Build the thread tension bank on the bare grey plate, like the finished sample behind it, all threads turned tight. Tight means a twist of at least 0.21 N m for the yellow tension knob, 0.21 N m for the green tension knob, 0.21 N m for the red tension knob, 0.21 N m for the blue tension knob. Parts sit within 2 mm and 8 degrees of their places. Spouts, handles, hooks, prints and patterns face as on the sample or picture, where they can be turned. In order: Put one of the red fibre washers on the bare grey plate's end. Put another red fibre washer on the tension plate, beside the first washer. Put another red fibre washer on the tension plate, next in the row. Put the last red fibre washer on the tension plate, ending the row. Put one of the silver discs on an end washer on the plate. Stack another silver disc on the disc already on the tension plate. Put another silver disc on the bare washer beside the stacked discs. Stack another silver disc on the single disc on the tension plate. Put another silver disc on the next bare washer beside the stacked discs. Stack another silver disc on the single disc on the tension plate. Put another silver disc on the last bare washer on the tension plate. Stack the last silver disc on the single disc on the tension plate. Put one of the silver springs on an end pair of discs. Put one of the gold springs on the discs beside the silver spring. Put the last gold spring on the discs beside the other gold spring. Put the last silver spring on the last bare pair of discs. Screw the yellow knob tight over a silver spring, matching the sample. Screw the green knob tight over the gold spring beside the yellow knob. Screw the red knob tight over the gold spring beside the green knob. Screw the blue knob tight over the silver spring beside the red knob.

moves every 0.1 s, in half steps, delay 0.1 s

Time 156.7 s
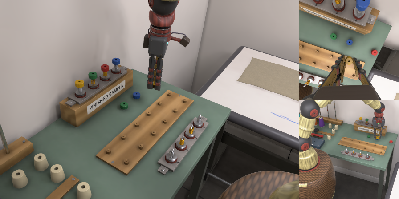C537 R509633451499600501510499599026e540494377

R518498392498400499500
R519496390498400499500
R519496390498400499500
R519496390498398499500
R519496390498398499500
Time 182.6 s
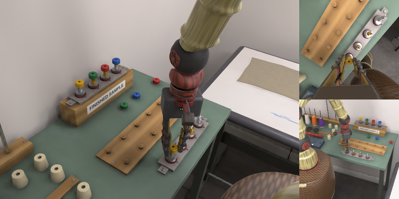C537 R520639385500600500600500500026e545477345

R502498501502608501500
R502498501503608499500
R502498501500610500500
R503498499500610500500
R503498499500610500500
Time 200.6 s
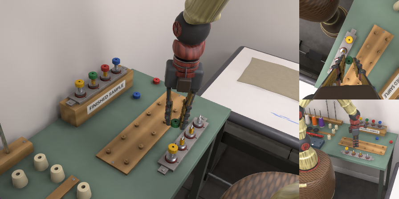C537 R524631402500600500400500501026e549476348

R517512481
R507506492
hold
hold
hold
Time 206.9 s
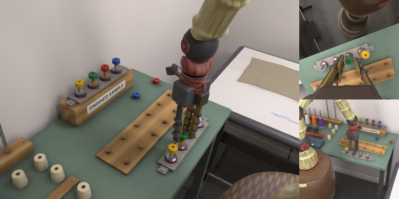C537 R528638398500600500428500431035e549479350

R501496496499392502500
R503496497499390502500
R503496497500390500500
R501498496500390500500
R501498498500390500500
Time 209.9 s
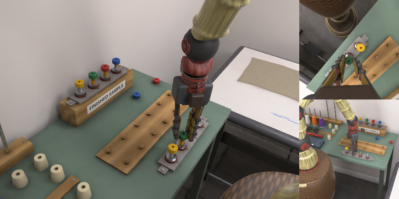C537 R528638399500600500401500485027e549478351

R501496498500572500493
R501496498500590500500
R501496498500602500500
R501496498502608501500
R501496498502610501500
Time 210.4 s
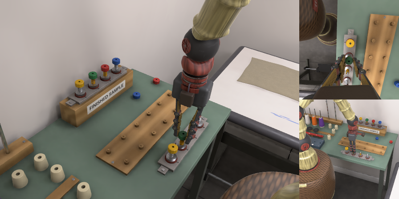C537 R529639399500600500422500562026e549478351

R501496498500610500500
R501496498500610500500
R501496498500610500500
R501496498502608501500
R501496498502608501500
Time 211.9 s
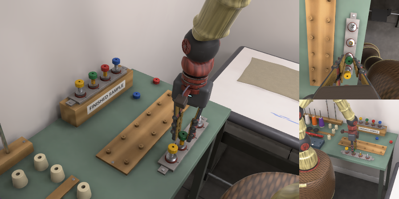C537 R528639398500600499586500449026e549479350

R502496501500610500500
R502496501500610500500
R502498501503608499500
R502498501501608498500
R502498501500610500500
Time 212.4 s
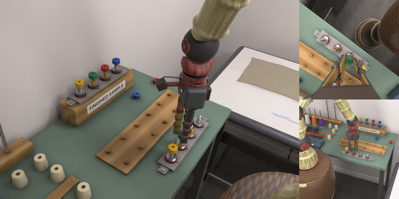C537 R528639398500600500499500400026e549479350

R503498499502610501500
R503496499502602501510
R503496499500566500509
R501498498501526498500
hold
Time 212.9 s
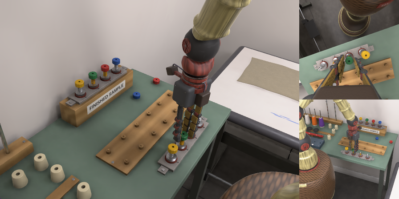C537 R528638398500600500421500438036e550479351

hold
hold
hold
hold
R501498496500454500500
R501498496500408500500
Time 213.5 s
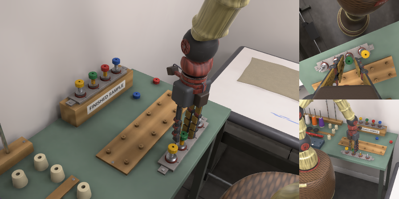C537 R528639398500600500423501437035e549479350

R501496496500392500500
R501496498500390500500
R501496498498390499500
R501498496498390499500
R503498499499390502500
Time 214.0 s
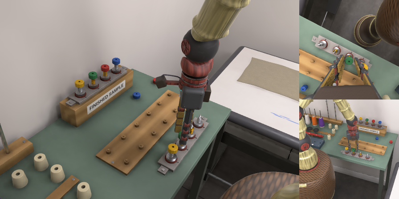C537 R528639398500600500503500400035e549479350

R503496499499390502500
R503496499500392500500
R501496496500392500500
R501496496500390500500
R503496499500390500500
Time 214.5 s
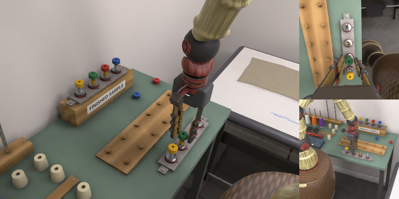C537 R528639398500600500588500452035e549479351

R503498499500390500500
R501498498500390500500
R500498500500390500500
R502496501500392500500
R503496499500392500500
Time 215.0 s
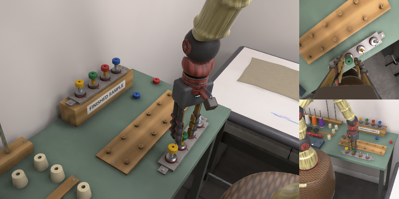C537 R529639398500600500580500560035e549479351

R501496498500390500500
R501498498500390500500
R500498500500390500500
R500498500500390500500
R500496500500392500500
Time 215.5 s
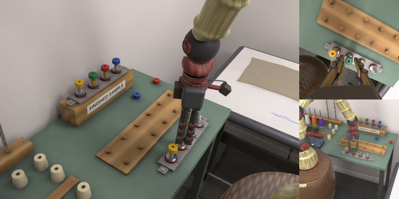C537 R529639398500600500499500600035e549479351

R499496497500392500500
R499496497500390500500
R501498498500390500500
R501498498500390500486
R501498498500390500500
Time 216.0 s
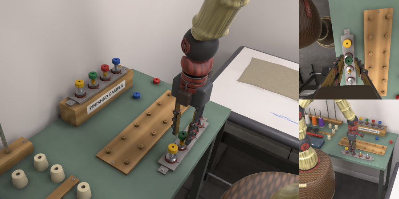C537 R528639399500600500413500550035e549479351

R501496496499398502500
R501496496499436502500
R501496498500478500500
R501498498500508500500
R501498498500528500500
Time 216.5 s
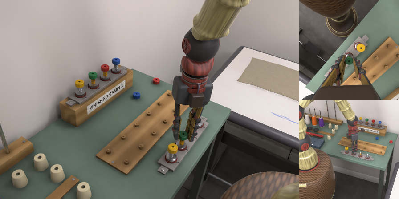C537 R528639398500600500402500482027e549478351

R501498498500550500493
R501498498502572501500
R501498498502590501500
R501498498500602500500
R501498498500608500504
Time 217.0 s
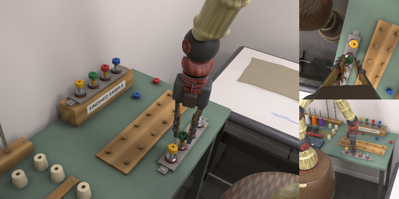C537 R529639398500600500406500535026e549478351

R501498498500610500500
R501498498500610500500
R501498498500610500500
R501498498500610500500
R501498498500610500500
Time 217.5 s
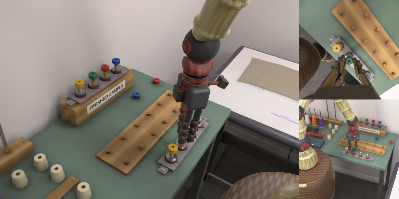C537 R529639398500600500482500598026e549478351

R501498498502608501500
R500498500502608501500
R500498500502610501500
R500498500500610500500
R500498500500610500500
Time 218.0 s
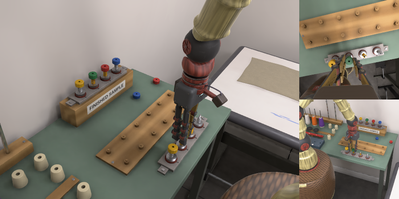C537 R529639398500600500582500557026e549479351

R500498500502610501500
R500498500502610501500
R500498500503608499500
R500498500500608500500
R502498501500610500500
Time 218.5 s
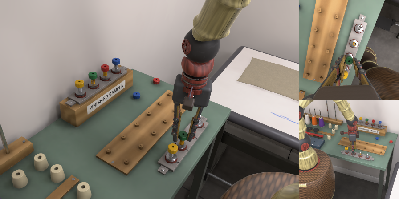C537 R528639398500600500595500468026e549478351

R502498501500610500500
R502498501503610499500
R503498499503610499500
R503498499500608500500
R503498499500608500500
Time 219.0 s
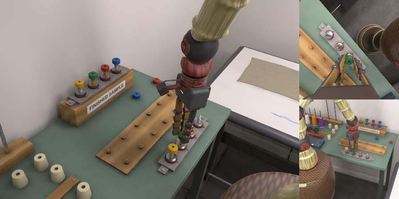C537 R528639398500600500510500401026e549479351

R503498499500610500500
R503498499500610500500
R503498499501602498510
R501498498501566498509
R501498498500526500500
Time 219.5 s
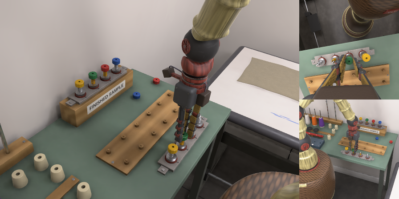C537 R528639398500600500428500431026e549479351

hold
hold
hold
hold
hold
R501496496502454501500
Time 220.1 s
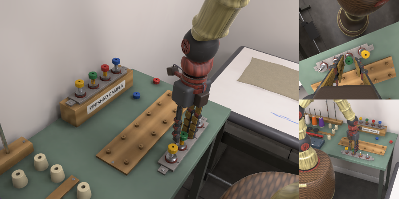C537 R528639398500600500420500439035e549479351

R501496496502408501500
R501496496500392500500
R501496498500392500500
R501498498500392500500
R501498498500392500500
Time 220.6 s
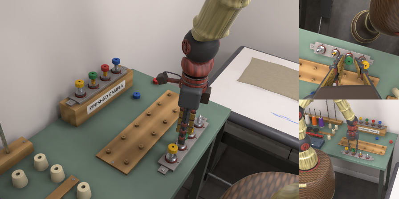C537 R528639398500600500483500401035e549479351

R503496497500390500500
R503496497500390500500
R503498499500392500500
R501498498500392500500
R501496498500392500500
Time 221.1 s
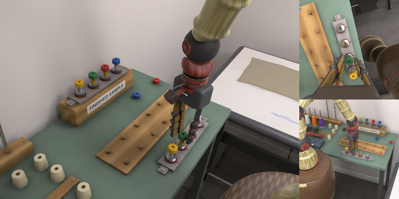C537 R528639398500600500576500435035e549479351

R503496499500390500500
R503498499500390500500
R503498499500392500500
R501496498500392500500
R501496498500390500500
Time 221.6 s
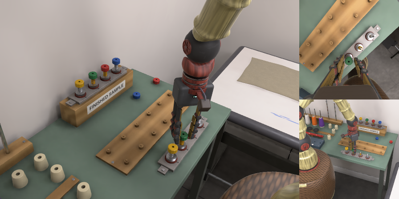C537 R529639398500600500591500542035e549479351

R501498498500390500500
R500498500500392500500
R500496500500392500500
R501496498500392500500
R501498498500392500500
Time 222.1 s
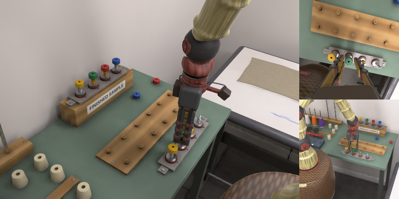C537 R529639398500600500521500598035e549479351

R501498498502390501500
R501496498502390501500
R501496498500392500500
R500496500500392500500
R498498499500392500486
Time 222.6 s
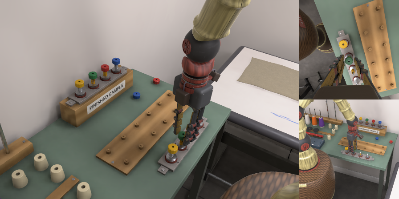C537 R528639398500600500420500560035e549479351

R499498497500390500500
R501498496500398500500
R501496496500436500500
hold
R501496498500508500500
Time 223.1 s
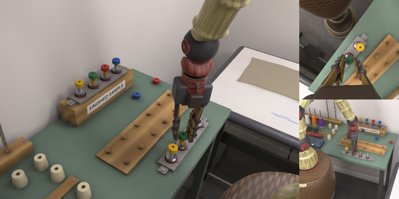C537 R528639398500600500401500484027e549479351

R501496498500528500500
R501496498500550500493
R501496498502572501500
R501496498502590501500
R501496498500602500500
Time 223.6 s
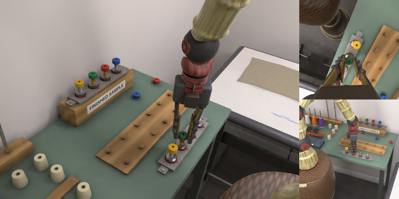C537 R528639398500600500402500520026e549479351

R501496498500608500500
R501496498500610500500
R501496498500610500500
R501496498500610500504
R501496498502610501500
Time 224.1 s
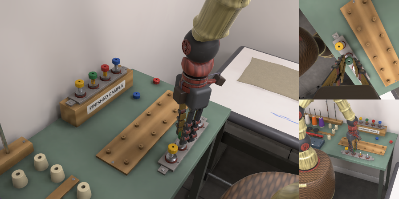C537 R529639398500600500465500594026e549479351

R501496498502608501500
R501496498502608501500
R501496498502610501500
R501496498502610501500
R501496498500610500500
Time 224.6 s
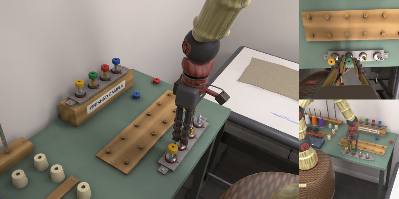C537 R529639398500600500562500578026e549479351

R500496500500610500500
R500496500502608501500
R501496498502608501500
R500496500502610501500
R500496500500610500500
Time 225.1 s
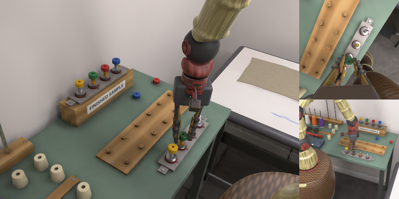C537 R528639398500600500599500486026e549479351

R500496500500610500500
R503496499500610500500
R501496498500610500500
R501496498501610498500
R501496498501608498500
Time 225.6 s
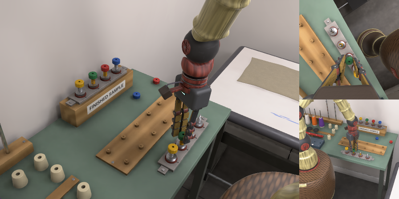C537 R528639398500600500538500408026e549479351

R503496499502608501500
R503496499502610501500
R503496499500610500500
R501496498501602498510
R501496498501566498508
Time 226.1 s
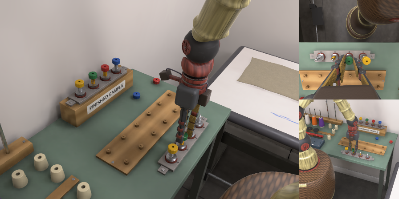C537 R528639398500600500440500420026e549479351

R501496498500526500500
hold
hold
hold
hold
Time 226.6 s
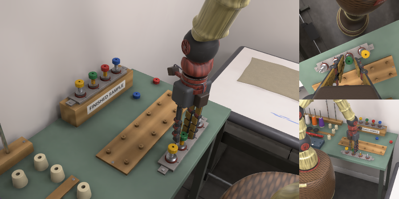C537 R528639398500600500419500441034e549479351

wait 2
R501498498500458500500
R501498496500414500500
R501496496500396500500
R501496496500396500500
R501496498500396500500
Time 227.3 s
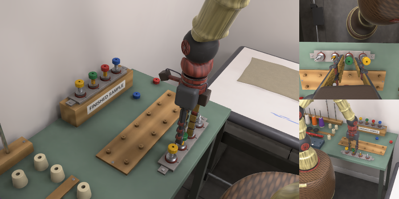C537 R528639398500600500459500409034e549479351

R501498498500396500500
R501498498500396500500
R503496497500398500500
R503496497500398500500
R503496499500396500500
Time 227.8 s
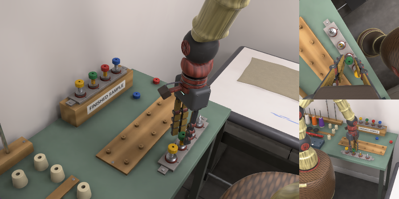C537 R528639398500600500553500415034e549479351

R501498498500396500500
R501498498500396500500
R503498499500396500500
R503496499500396500500
R503496499500396500500
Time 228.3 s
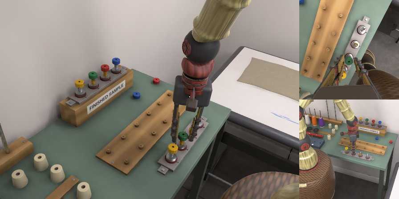C537 R529639398500600500600500497034e549479351

R501496498500396500500
R501498498500398500500
R500498500500398500500
R500496500500396500500
R500496500500396500485
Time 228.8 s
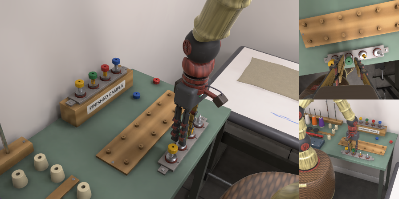C537 R529639398500600500558500581034e549479351

R501498498500396500500
R501498498500404500500
R501496498500438500500
hold
R501498496502508501500
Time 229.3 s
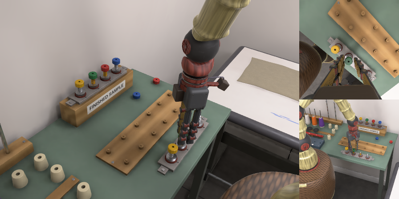C537 R529639399500600499477500597032e549479351

R503498499502528501500
R503498499500550500500
R501498498500572500500
R501498498500590500490
R501496498500600500500
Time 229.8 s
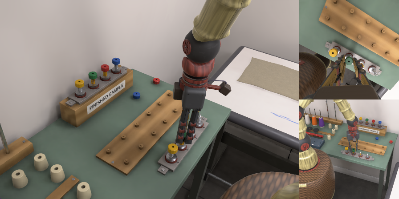C537 R529639398500600500511500599026e549479351

R501498498500604500500
R501498498500604500500
R501496498500604500500
R501496498500604500500
R501496498500604500500
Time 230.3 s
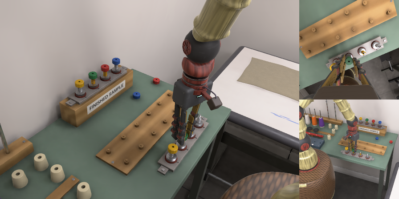C537 R529639398500600500592500538026e549479351

R501496498500604500500
R501496498500606500500
R501496498500606500500
R501496498501604498500
R501498498501602498500
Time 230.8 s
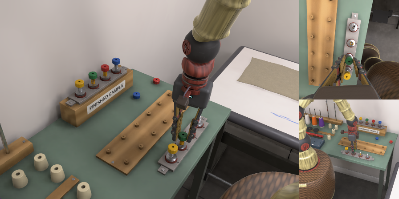C537 R528639398500600500588500452026e549479351

R501498498500596500500
R499498497502584501500
R499498497502572501500
R501498498500560500500
R501496498499548502500
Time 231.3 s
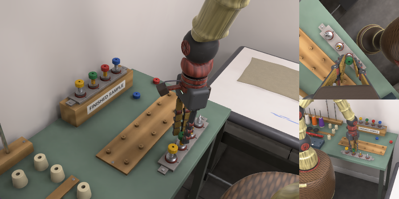C537 R528639398500600500524500403027e549479351

R500496500500538500500
R500496500502528501500
R500496500502522501500
R501496498502516501500
R501496498500512500500
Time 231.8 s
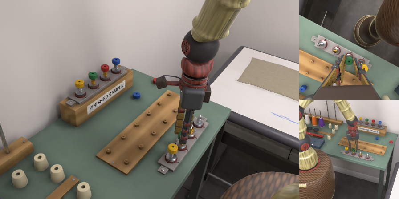C537 R528639398500600500492500400026e549479351

hold
hold
R501496498500502500511
hold
hold
